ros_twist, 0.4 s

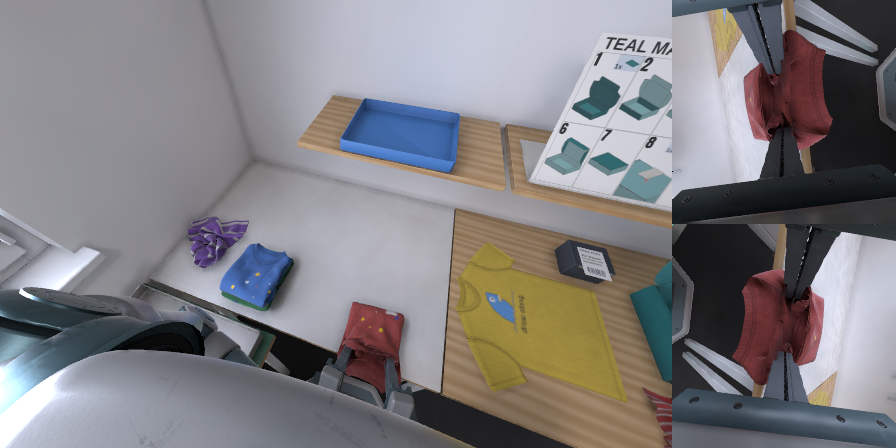R 274 -87 803, 78 13 -61, 61 1 79, 2. L 273 36 803, 79 -12 -61, -61 -1 -79, 2. Base. Head 18 52. Camera 123 23 1595, 58 19 -79, 31 -95 0

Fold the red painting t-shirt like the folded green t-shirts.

right_twist: {linear: {x: 0.036, y: 0.001, z: -0.001}, angular: {x: 0.00, y: 0.00, z: 0.00}}
right_gripper: {position: 0.001}
left_twist: {linear: {x: 0.034, y: 0.002, z: -0.001}, angular: {x: 0.00, y: 0.00, z: 0.00}}
left_gripper: {position: 0.001}
cmd_vel: {linear: {x: 0.000, y: 0.000}, angular: {z: 0.000}}
head: {pan: 0.00, tilt: 0.00}
